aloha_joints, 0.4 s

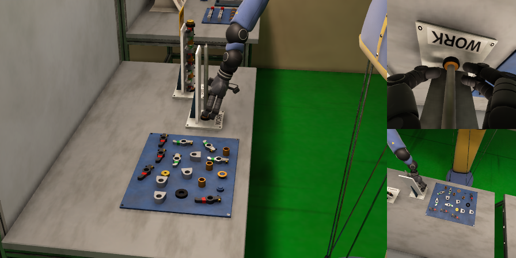R joints 72 66 -124 104 -19 -29 22, 637 -493 34, 39 1 -92, -3 100 0, 43, tips 0 -34 158, 15 32 160, -15 32 160. Torso joints 899. Base. Camera 667 1321 1022, 1 -86 -51, -100 -1 0
[1.253, 1.152, -2.156, 1.813, -0.337, -0.500, 0.377, 0.28, 0.000, -0.034, 0.158, 0.015, 0.032, 0.160, -0.015, 0.032, 0.160, 0.899, 0.000, 0.000, 0.000]

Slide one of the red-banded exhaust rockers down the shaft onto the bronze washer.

[1.244, 1.203, -2.156, 1.880, -0.325, -0.535, 0.352, 0.28, 0.000, -0.033, 0.158, 0.015, 0.032, 0.160, -0.015, 0.032, 0.160, 0.900, 0.000, 0.000, 0.000]
